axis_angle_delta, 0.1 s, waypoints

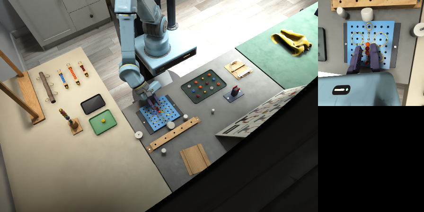R 481 -265 72, 65 15 -74, 22 -97 0, 22. Camera 955 -460 900, -48 22 -85, 52 85 -7

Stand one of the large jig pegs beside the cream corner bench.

position: 0.2 -0.6 0.1; rotation: -0.12 0.30 0.95 19.4
